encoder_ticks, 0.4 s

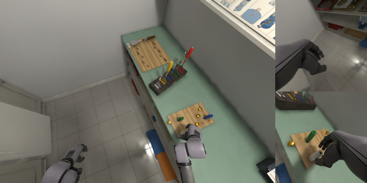R joints -36 -2 128 -28 -65 48, 254 -334 100, 0 0 -100, 72 -69 0, 39, tips 15 20 124, 23 74 125, 5 74 126, -11 40 66, -27 37 59. L joints -50 28 132 10 -55 20, 195 337 73, -21 0 -98, -98 4 21, 26, tips 15 -26 124, 22 -68 126, 5 -68 126, -11 -40 66, -27 -38 59. Torso joints 619. Base. Camera 222 -7 851, 44 -5 -90, -11 -99 0
1634,2023,3508,1725,1305,2594,39,15,20,124,23,74,125,5,74,126,-11,40,66,-27,37,59,1480,2370,3550,2166,1418,2276,26,15,-26,124,22,-68,126,5,-68,126,-11,-40,66,-27,-38,59,619,0,0,2048

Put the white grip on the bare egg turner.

1636,2026,3481,1723,1322,2606,24,15,28,124,23,67,125,5,63,126,-11,40,66,-27,37,59,1480,2371,3550,2166,1419,2276,27,15,-26,124,23,-68,126,5,-68,126,-12,-40,65,-27,-38,59,619,0,0,2048
